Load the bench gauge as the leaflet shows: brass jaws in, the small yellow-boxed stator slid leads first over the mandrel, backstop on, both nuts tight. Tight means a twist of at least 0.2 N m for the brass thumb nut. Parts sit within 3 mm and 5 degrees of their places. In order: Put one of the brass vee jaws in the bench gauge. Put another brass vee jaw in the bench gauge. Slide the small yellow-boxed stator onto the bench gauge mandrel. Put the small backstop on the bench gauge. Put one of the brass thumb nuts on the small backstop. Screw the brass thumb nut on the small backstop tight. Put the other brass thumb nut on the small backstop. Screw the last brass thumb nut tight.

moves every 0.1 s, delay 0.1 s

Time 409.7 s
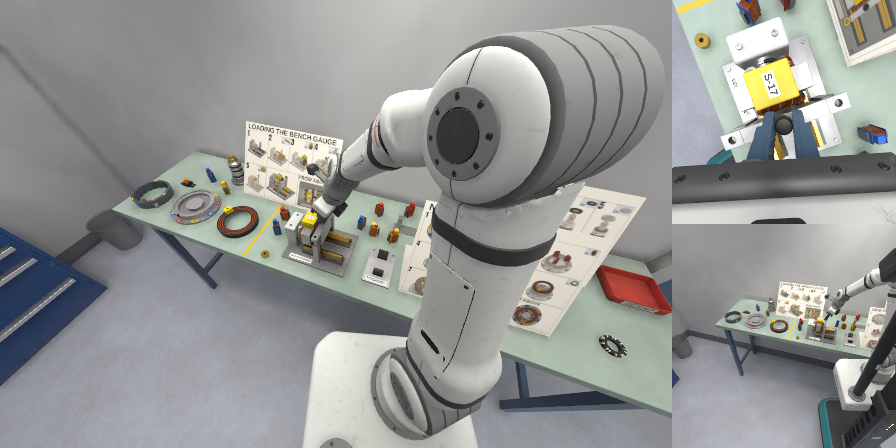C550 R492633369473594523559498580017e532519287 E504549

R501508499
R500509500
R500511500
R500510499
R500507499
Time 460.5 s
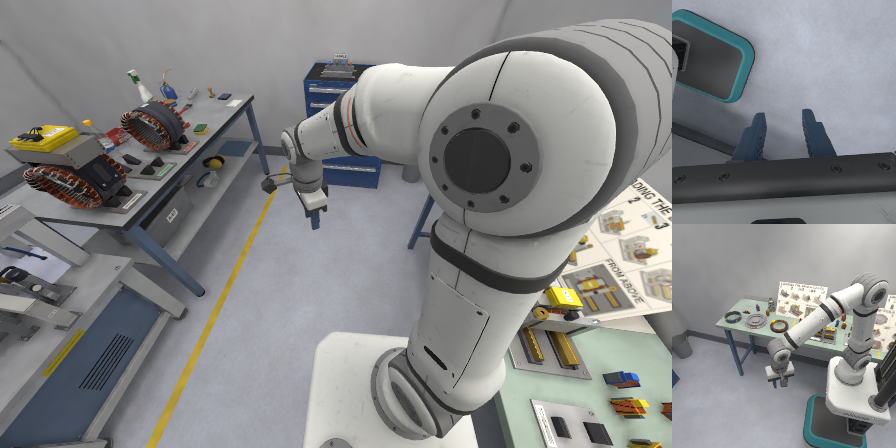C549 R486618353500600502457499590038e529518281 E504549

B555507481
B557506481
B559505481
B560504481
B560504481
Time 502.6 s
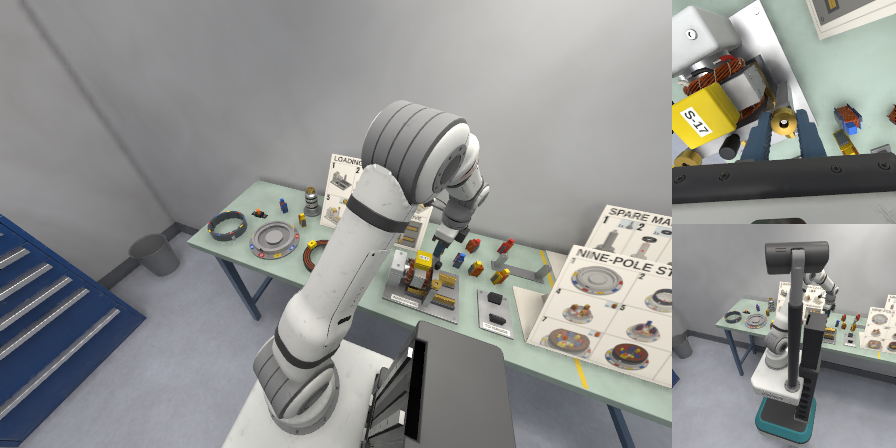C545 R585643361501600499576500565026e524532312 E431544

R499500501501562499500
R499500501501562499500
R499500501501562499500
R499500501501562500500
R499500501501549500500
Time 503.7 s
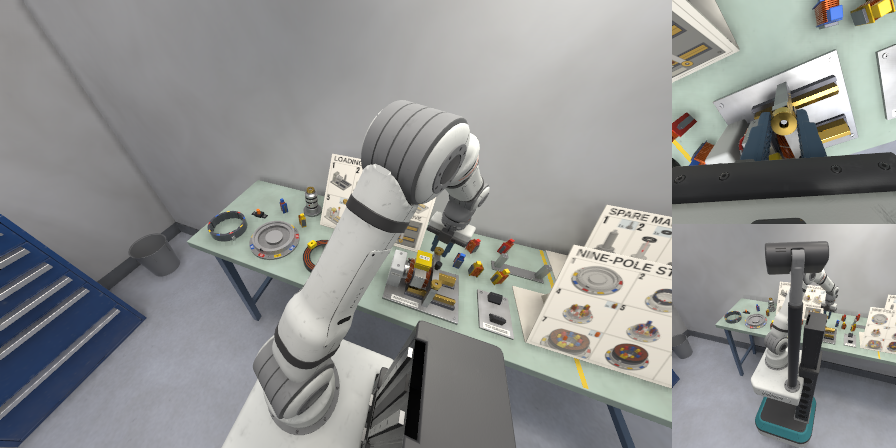C545 R585643361501600500577499436026e524532312 E431544

hold
hold
R500499499500486500500
R500500500500463500500
R500500500500444500500
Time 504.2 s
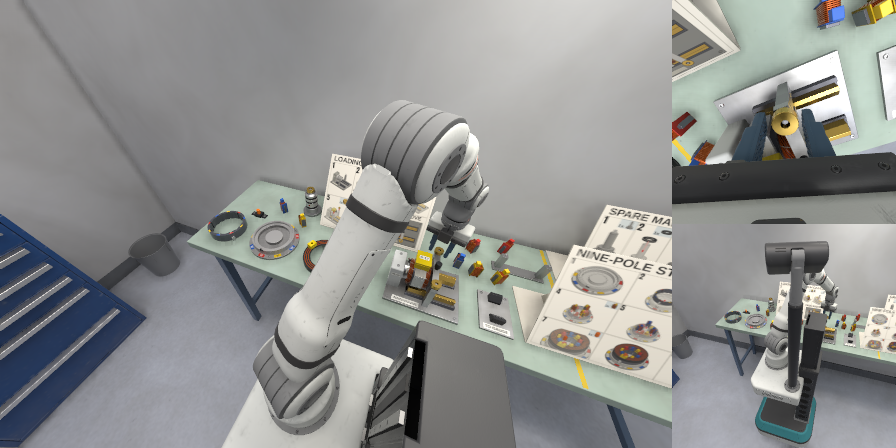C545 R585643361501600500580499440037e524532312 E431544

R500500500500437500500
R500499500500436500500
R500500500500436499500
R500500500500436499500
R500500500499436500500
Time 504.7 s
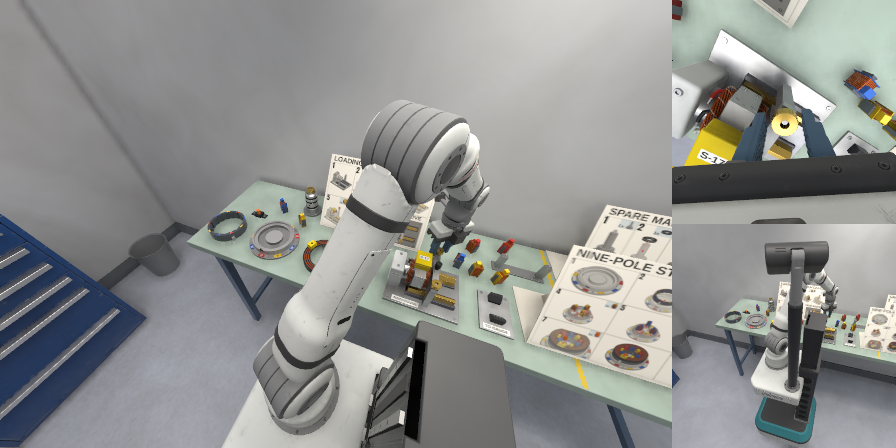C545 R585643361502600501592498538037e524532311 E431544

R500500500499436500500
R500500500499436500500
R499500500500436500500
R499499500500436500500
R500500500499436500500
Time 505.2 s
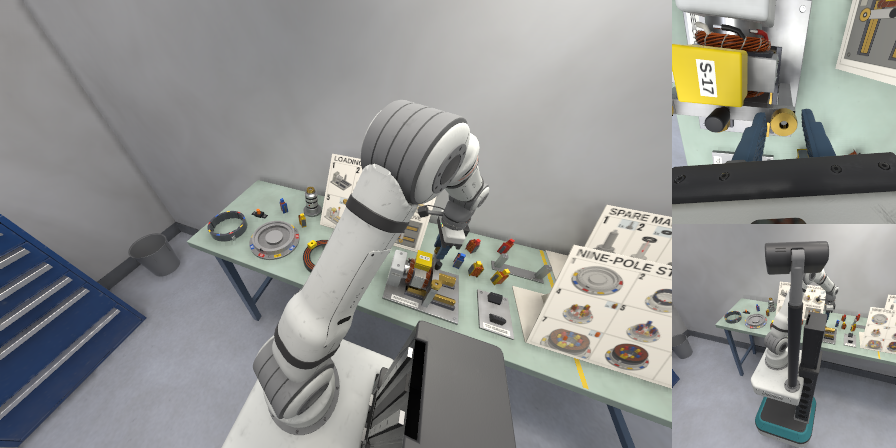C545 R585643361502600501508499600037e524532311 E431544

R500500500499436499500
R500500500499436499500
R500499500500436500500
R500500500499436500500
R500500500499436500500
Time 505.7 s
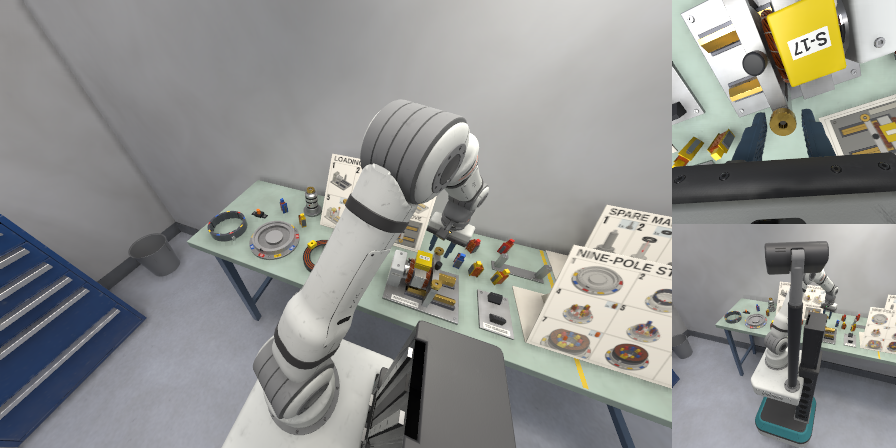C545 R585643361502600501414501552037e524532311 E431544

R499500500499449500500
R500499500500473500500
R500500500
hold
hold
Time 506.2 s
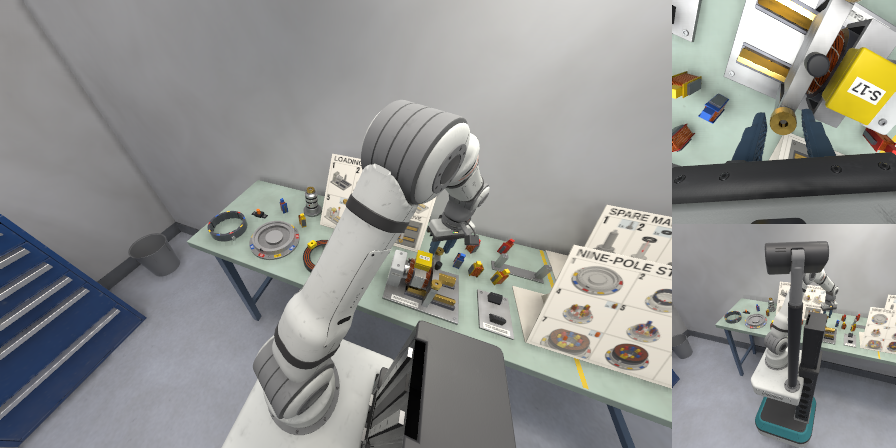C545 R585643361501600500401501486037e524532311 E431544

R500500500500500500463
hold
hold
hold
hold
hold
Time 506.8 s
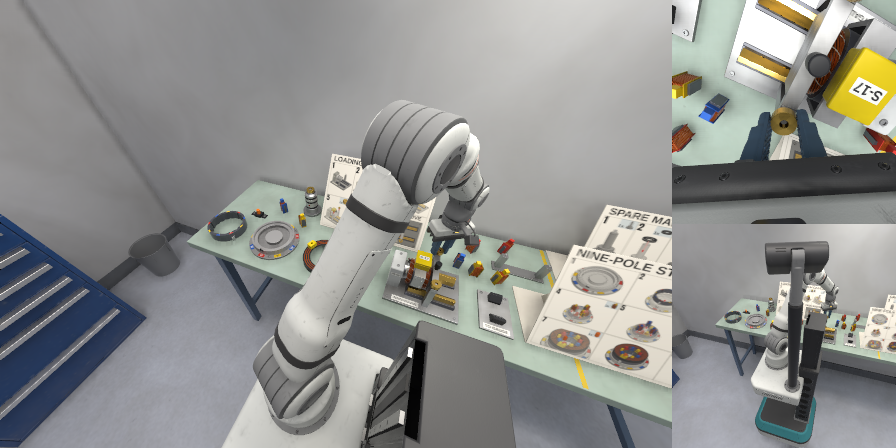C545 R585643361501600500401501486026e524532311 E431544

R499499500500504500500
R499499500500521500500
R499500500500541500500
R499500500501553500500
R499500500501556500500
R499500500501556500500
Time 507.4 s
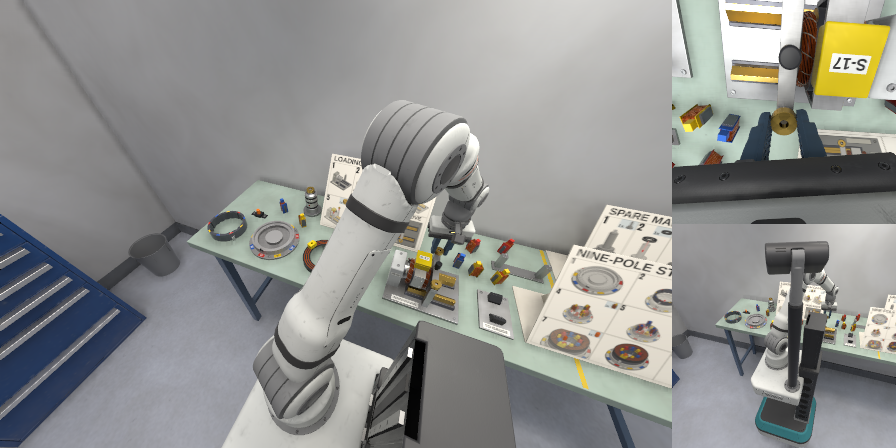C545 R585643361502600500405502532026e524532311 E431544

R499500500501556501500
R499500500501556501500
R499500500501556501500
R499500500501556501500
R499500500501556500500
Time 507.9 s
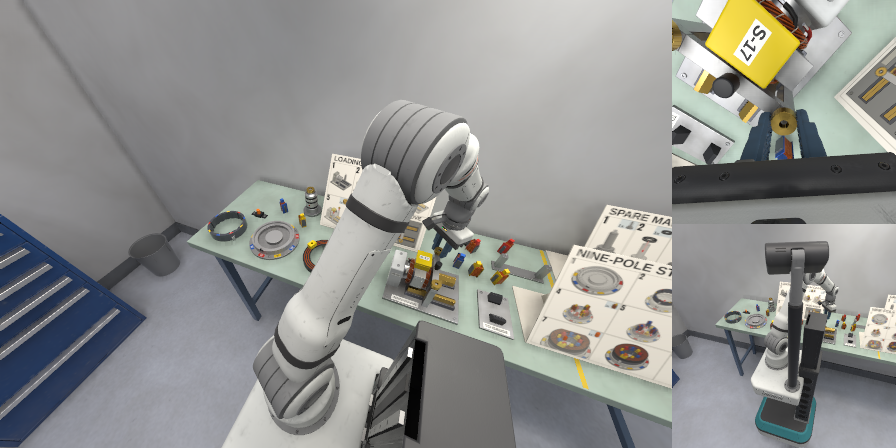C545 R585643361502600500471501596026e524532311 E431544

R499500500501557500500
R499500501501553500500
R500500500501535500500
R500500500501516500500
hold
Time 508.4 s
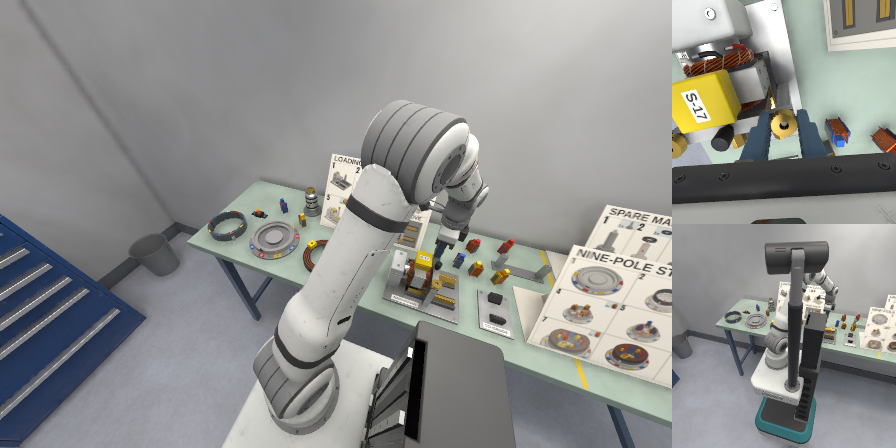C545 R585643361502600500553499585026e524532312 E431544

hold
R500500500500512500500
R500500500500523500500
R500500500500529500500
R500499500500527500500
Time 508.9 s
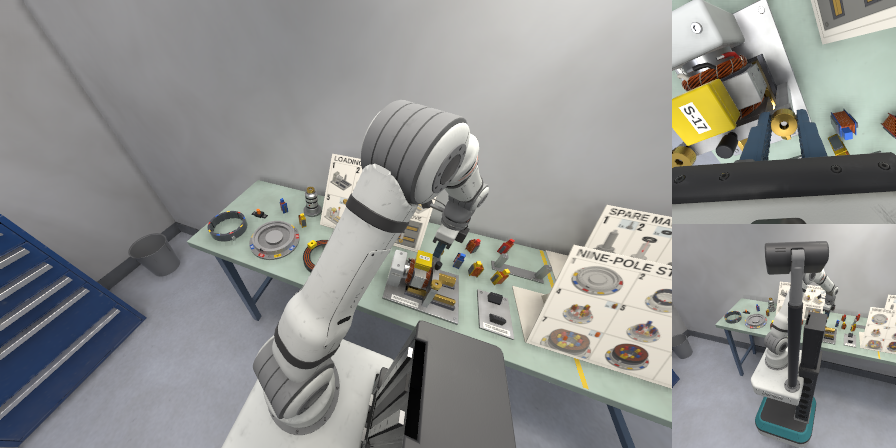C545 R585643361502600500567499575026e524532311 E431544

R500499500500518500500
hold
R500500500501502500500
hold
hold
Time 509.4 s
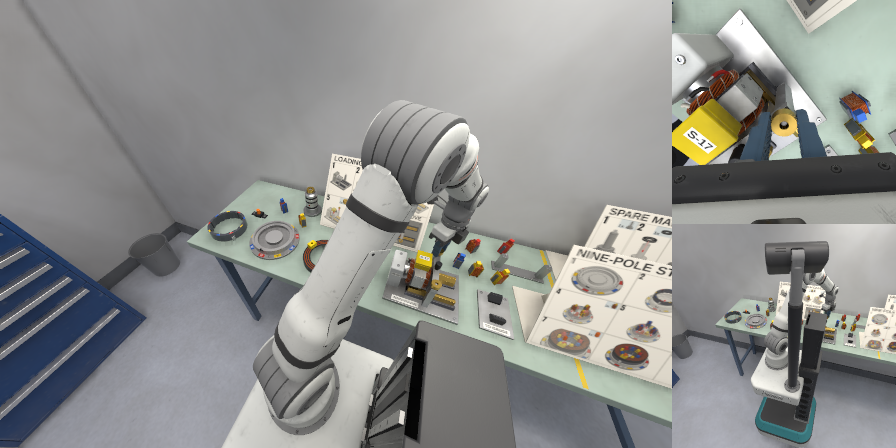C545 R585643361502600500583499556026e524532312 E431544

R500500500500501500516
hold
hold
hold
R499495500
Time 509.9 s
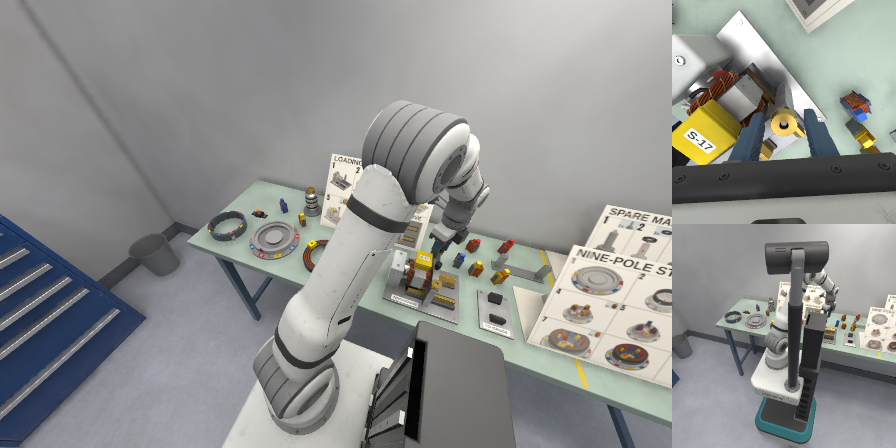C545 R585643361501600500584499555042e524532312 E431544

R499487500
R499477497
R500470491
R499467481
R497466469
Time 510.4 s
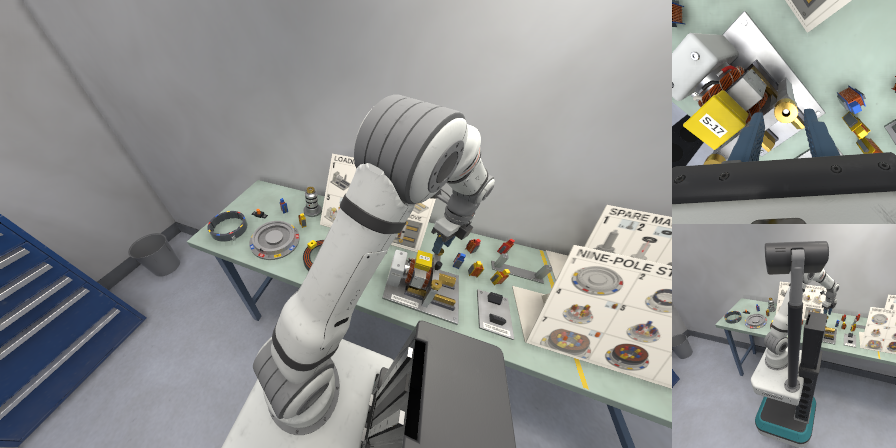C545 R585636359501600500584499555042e521530308 E431544

R495469459
R494472453
R495477455
R495481462
R497487475
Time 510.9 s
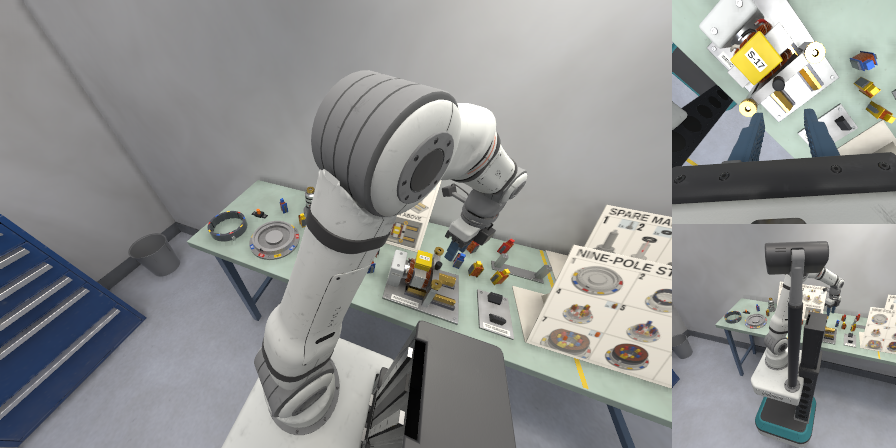C545 R583621340502600501584498555042e510522295 E431544

R498494488
hold
R500500500
hold
hold
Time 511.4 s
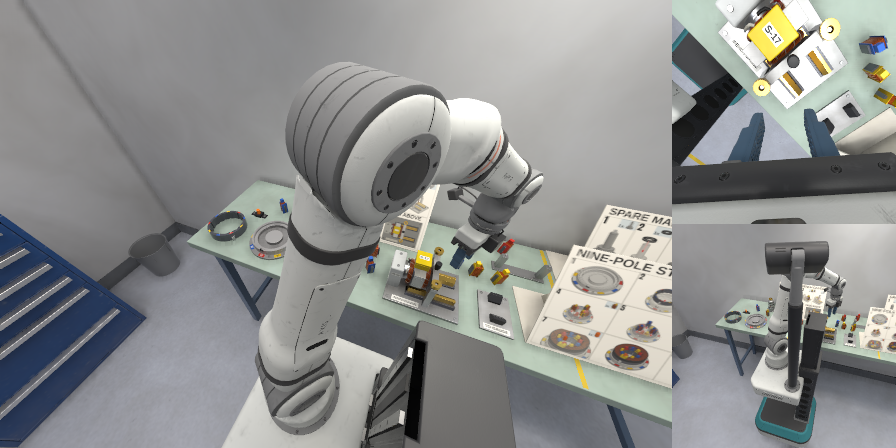C545 R582617333501600500584499555042e507521291 E431544

hold
hold
hold
hold
hold
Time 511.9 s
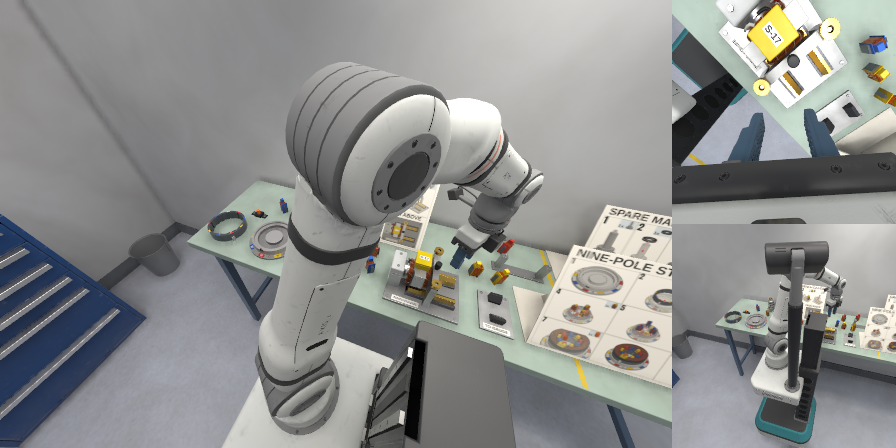C545 R582617333501600500584499555042e507521291 E431544

hold
hold
hold
hold
hold
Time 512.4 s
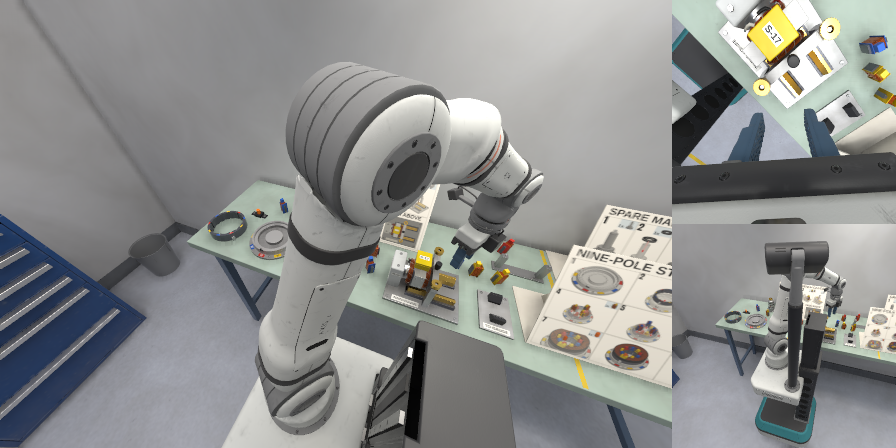C545 R582617333501600500584499555042e507521291 E431544

done
